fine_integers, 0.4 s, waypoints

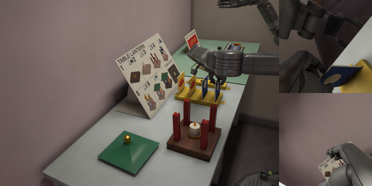R 443 -252 492, 16 99 3, 99 -17 3, 96, tips 15 -12 123, 21 106 124, 4 106 125, -13 107 122, -28 104 102. L 420 16 118, -1 -42 -91, 100 -1 0, 9, tips 15 -30 124, 15 -63 125, 6 -44 74, -10 -40 66, -21 -39 60. Base. Camera 199 1169 725, 46 -74 -49, -87 -48 -9
44271,-25245,49204,-12977,-11308,-13643,9600,1494,-1202,12307,2112,10565,12424,395,10633,12532,-1255,10668,12163,-2814,10436,10223,41975,1553,11753,19959,19749,-4369,903,1487,-2955,12399,1525,-6333,12519,632,-4383,7443,-988,-4015,6622,-2144,-3910,5992,0,0,0

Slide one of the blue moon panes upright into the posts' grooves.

44285,-25305,49180,-12978,-11318,-13666,9600,1492,-1200,12307,2112,10562,12425,393,10631,12533,-1256,10666,12164,-2815,10434,10224,42145,1648,11886,19979,19720,-4225,268,1472,-3393,12410,1514,-5869,12531,636,-4389,7427,-1004,-3996,6561,-2074,-3932,5925,-38,64,1
